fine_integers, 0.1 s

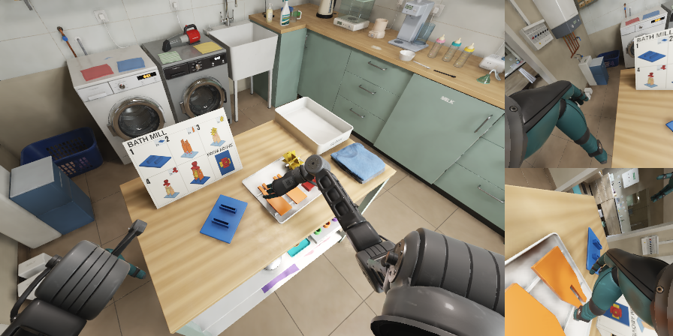R 406 -564 64, 54 -20 -82, 35 94 0, 53, tips 15 1 124, 15 93 125, 6 44 74, -10 40 66. L 527 -45 327, 1 -15 -99, -98 -20 2, 96, tips 15 12 123, 21 -106 124, 4 -106 125, -13 -107 122. Base. Camera 201 -66 822, 34 -56 -76, -85 -53 0
40637,-56449,6369,4518,24966,-1428,5293,1526,52,12449,1546,9321,12532,587,4371,7391,-988,4010,6592,52682,-4529,32730,23483,-19119,1633,9600,1503,1196,12310,2111,-10563,12424,395,-10617,12531,-1257,-10692,12153,0,0,0

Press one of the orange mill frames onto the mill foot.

40646,-56491,6274,4522,24970,-1442,5157,1528,289,12447,1548,9033,12531,589,4372,7402,-987,4010,6602,52686,-4523,32733,23483,-19118,1633,9600,1502,1195,12310,2111,-10562,12425,395,-10616,12531,-1257,-10692,12153,3,5,0
